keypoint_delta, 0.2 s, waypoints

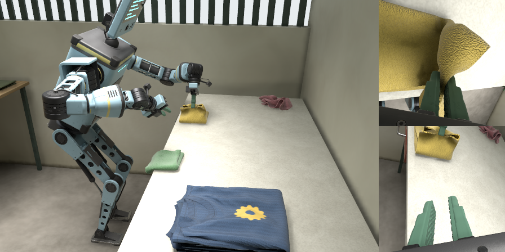R -106 561 1397, 48 55 69, 81 -58 -10, 20. L 25 648 1700, -5 89 -46, -12 -46 -88, 8. Base. Camera 1540, 0 41 91, 100 0 0

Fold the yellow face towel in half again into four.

R500500500 L505512530495487483494487473
